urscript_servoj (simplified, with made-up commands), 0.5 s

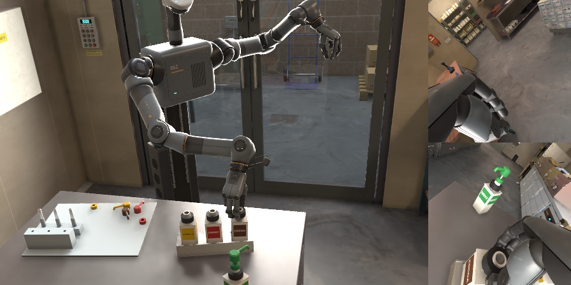R joints 44 15 -38 62 2 -93 97, 684 -182 1029, 1 1 -100, 48 -88 -1, 36, tips 16 19 123, 26 73 125, 6 71 124, -13 41 58. L joints -25 81 54 118 74 -91 37, 427 539 1379, 0 0 -100, -90 -44 0, 5, tips 17 -36 124, 24 -57 125, 6 -57 125, -13 -40 67. Torso joints 855. Base. Camera 1709 -929 1906, -75 49 -43, 57 82 -7
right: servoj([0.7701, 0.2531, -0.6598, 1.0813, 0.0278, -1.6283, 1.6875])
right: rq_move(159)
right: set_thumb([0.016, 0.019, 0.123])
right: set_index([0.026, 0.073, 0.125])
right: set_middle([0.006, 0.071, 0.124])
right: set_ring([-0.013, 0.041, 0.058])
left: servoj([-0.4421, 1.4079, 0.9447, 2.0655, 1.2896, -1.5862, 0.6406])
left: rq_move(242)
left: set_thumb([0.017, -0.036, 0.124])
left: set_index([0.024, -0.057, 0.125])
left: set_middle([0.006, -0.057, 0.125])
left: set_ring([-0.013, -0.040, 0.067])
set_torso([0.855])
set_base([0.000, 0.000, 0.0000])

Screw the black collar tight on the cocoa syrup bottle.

right: servoj([0.8372, 0.1959, -0.6531, 0.9495, 0.0337, -1.6977, 1.8136])
right: rq_move(199)
right: set_thumb([0.021, 0.047, 0.116])
right: set_index([0.025, 0.056, 0.121])
right: set_middle([0.006, 0.059, 0.120])
right: set_ring([-0.013, 0.042, 0.056])
left: servoj([-0.4417, 1.4086, 0.9442, 2.0644, 1.2908, -1.5861, 0.6404])
left: set_middle([0.006, -0.058, 0.125])
left: set_ring([-0.013, -0.041, 0.067])
set_base([0.000, 0.000, -0.0005])
